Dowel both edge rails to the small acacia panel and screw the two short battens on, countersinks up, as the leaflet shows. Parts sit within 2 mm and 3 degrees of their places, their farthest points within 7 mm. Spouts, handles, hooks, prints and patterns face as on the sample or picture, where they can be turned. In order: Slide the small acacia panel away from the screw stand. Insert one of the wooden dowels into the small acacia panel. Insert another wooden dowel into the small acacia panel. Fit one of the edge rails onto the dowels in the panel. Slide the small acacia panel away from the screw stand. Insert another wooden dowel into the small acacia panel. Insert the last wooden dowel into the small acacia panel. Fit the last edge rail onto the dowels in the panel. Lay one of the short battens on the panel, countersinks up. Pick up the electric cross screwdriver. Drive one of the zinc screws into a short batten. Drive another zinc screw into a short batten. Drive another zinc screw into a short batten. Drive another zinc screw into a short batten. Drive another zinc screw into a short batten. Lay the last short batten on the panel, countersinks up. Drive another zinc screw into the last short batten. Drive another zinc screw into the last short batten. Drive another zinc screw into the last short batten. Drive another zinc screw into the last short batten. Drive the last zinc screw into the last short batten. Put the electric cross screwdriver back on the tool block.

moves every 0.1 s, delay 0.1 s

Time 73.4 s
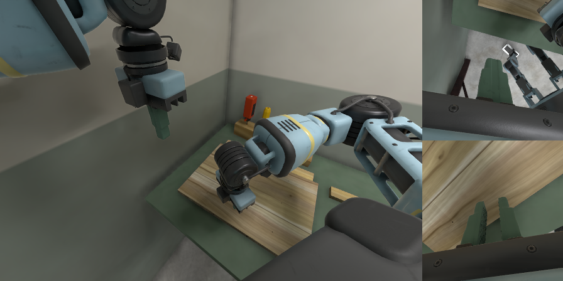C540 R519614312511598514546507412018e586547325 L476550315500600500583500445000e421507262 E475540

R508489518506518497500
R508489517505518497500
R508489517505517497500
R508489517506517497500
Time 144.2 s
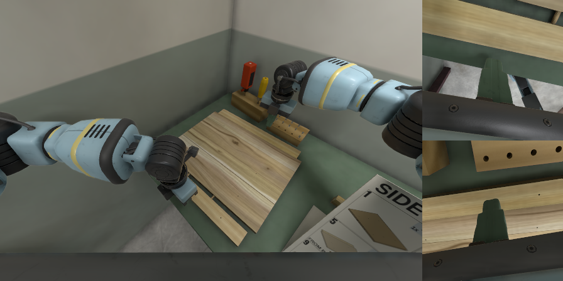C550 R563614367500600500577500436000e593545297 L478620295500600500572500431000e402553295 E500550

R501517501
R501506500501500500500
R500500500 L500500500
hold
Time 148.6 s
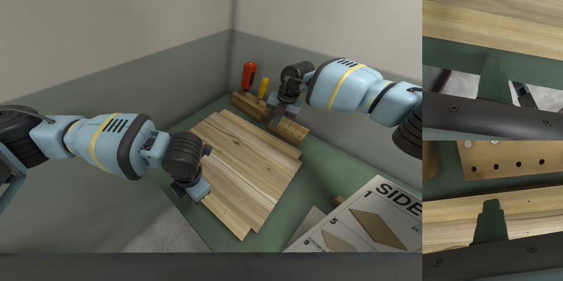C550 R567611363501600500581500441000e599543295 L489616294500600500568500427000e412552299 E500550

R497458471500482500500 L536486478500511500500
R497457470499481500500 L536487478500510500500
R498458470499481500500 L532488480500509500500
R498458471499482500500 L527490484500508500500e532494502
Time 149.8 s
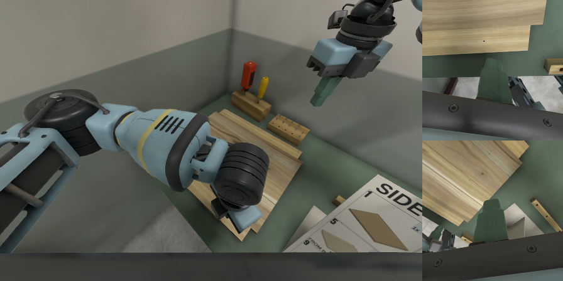C550 R563555325500600501598500521000e619517276 L512606279500600500550501413000e439548303 E500550

R500483488499493500500
R500494497
hold
hold
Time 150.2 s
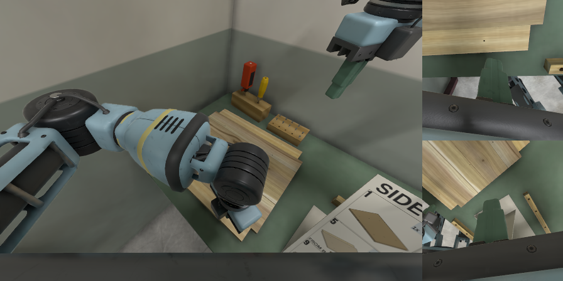C550 R562546319500600500594500534000e620514274 L512606279500600500550501413000e439548303 E500550

hold
B500501496
B500503489
B500505481
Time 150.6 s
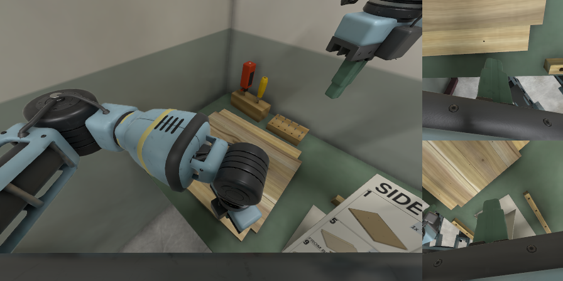C550 R562546319500600500594500533000e620514274 L512606279500600500550501413000e438548303 E500550

R500500499500499500500 B500507474
B500510466
R500500500 B500512459
B501513453
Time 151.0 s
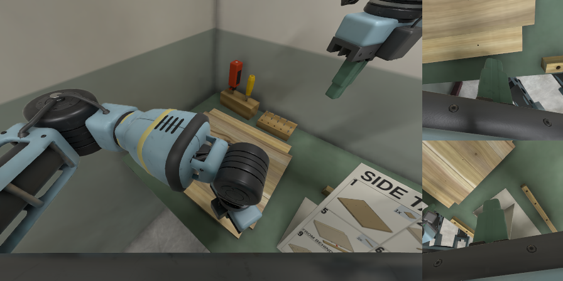C550 R562546319500600500594500534000e619514275 L512606279500600500550501413000e437548302 E500550

B501515447
B501517440
B501518435
B501520431
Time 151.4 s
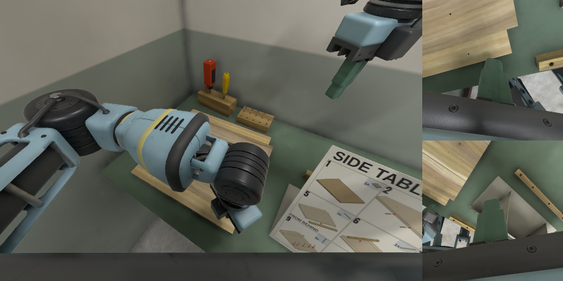C550 R562546319500600500594500534000e619514277 L512606279500600500550501413000e437548302 E500550

B501521428
B502521424
B502522421
B502523419
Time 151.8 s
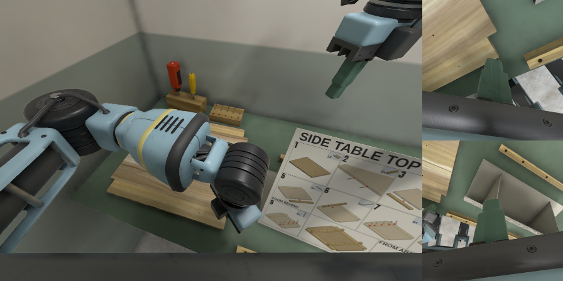C550 R562546319500600500594500534000e619514277 L512606279500600500550501413000e437548301 E500550

B502523418
B502523418
B502523419
B502523420
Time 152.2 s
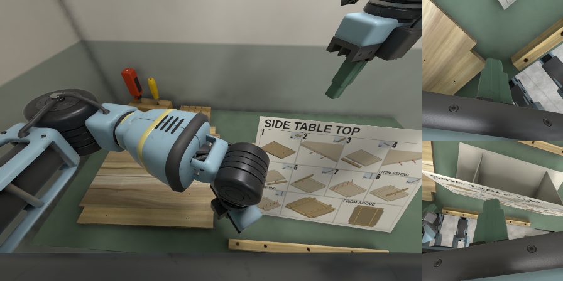C550 R562546319500600500594500534000e619514277 L512606279500600500550501413000e437548301 E500550

B502523421
B501522423
B501520427
R500500500 B501519431
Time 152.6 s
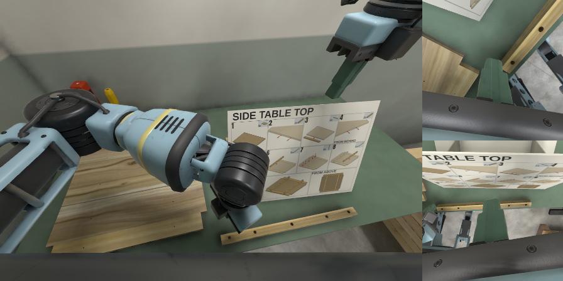C550 R562546319500600500594500534000e619514277 L512606279500600500550501413000e437548302 E500550

B501518435
B501517440
B501516447
B501514453
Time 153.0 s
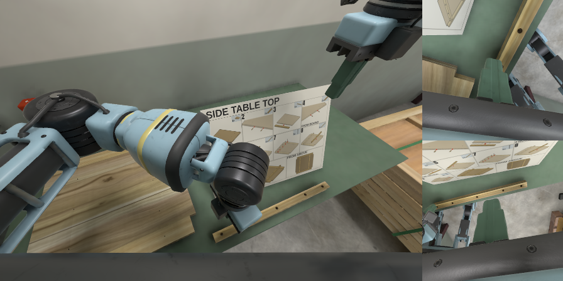C550 R562546319500600500594500534000e619514276 L512606279500600500550501413000e438548302 E500550

B501511459
B500509466
B500508473
B500506480
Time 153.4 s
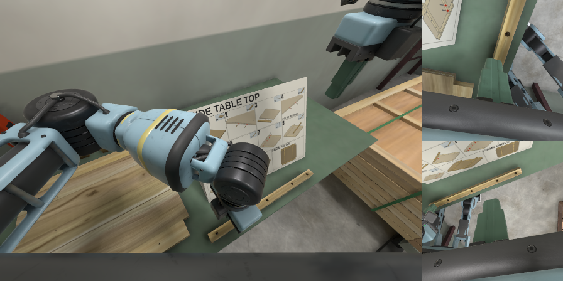C550 R562546319500600500594500534000e620514275 L512606279500600500550501413000e438548303 E500550

B500503488
hold
hold
hold
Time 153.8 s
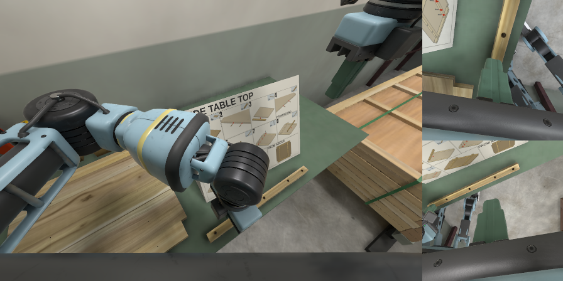C550 R562546319500600500594500534000e620514274 L512606279500600500550501413000e439548303 E500550

hold
L510503505500500500540
L521507511500499500500
L528509515
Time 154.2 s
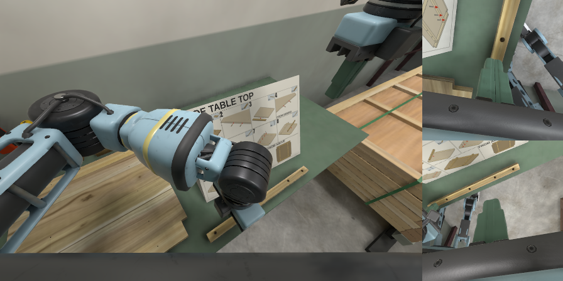C550 R562546319500600500594500534000e620514274 L515607280500600500550501413006e440548303 E500550

L530509516500499500500
L526508514
L521506511500499499500
L512503507
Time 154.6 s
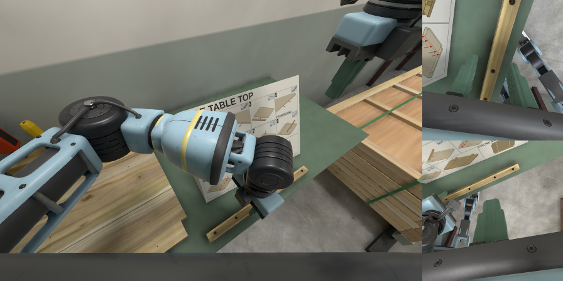C550 R562546319500600500594500534000e620514274 L527611287499600500551500414040e450551302 E500550

hold
hold
hold
hold
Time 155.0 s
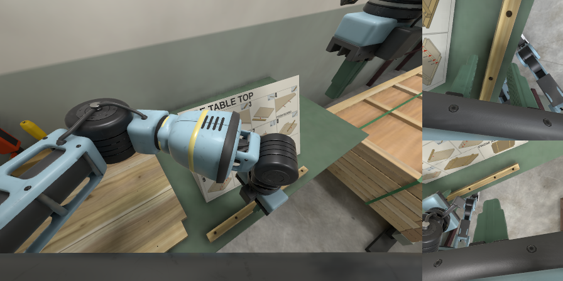C550 R562546319500600500594500534000e620514274 L529611288500600500552500414040e452552301 E500550

L504514498
L507527496
L506527497
L503520499e504507498
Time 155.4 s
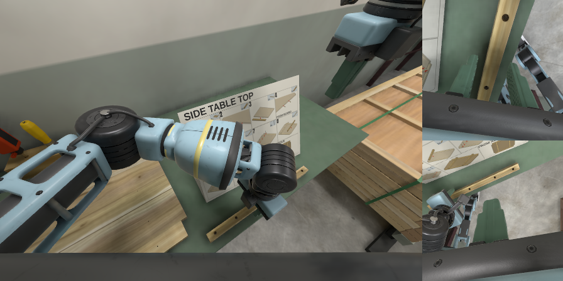C550 R562546319500600500594500534000e620514274 L531619287500600500552500414040e454555301 E500550

L500517500
L500515500
L500509500
hold
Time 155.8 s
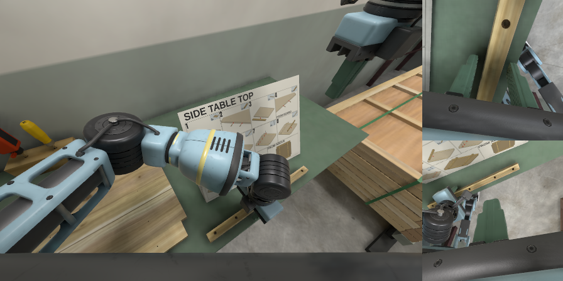C550 R562546319500600500594500534000e620514274 L531626287500600500552500414040e455559300 E500550

hold
L500500500500501500460
hold
hold
hold
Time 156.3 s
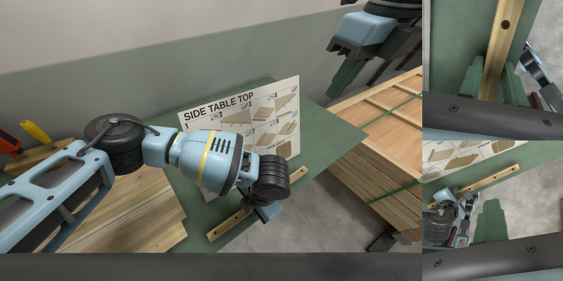C550 R562546319500600500594500534000e620514274 L531626287500600500551500414021e455559300 E500550

hold
hold
L500494500
L499486500
L498473500
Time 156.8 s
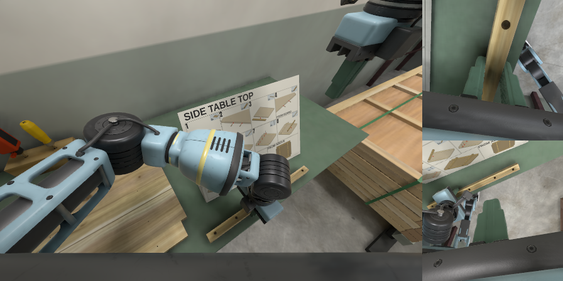C550 R562546319500600500594500534000e620514274 L531624287500600500551500414020e455559300 E500550

L495463500500502500500
L483461501500509500500
L469465502500515500500e470477507
L462468503500517500500e463478506
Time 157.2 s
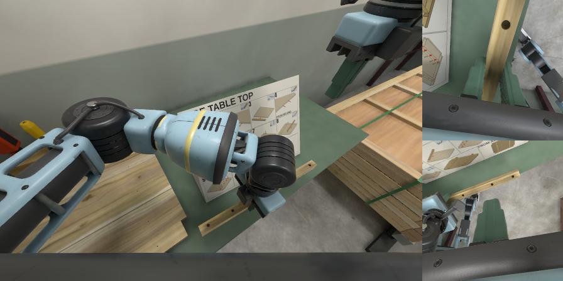C550 R562546319500600500594500534000e620514274 L525609287500600500543500410020e451551302 E500550

L461471504500518500500e462481503
L460475506499518500500e458485501
L459479510499518500500
L457483514500518500500
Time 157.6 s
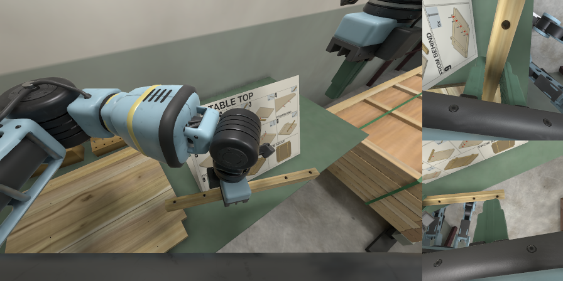C550 R562546319500600500594500534000e620514274 L508597289500600500517500401020e434543303 E500550

L455486518500518500500
L453489520500518500500
L453491521500518500500
L453491521500518500500e455494482
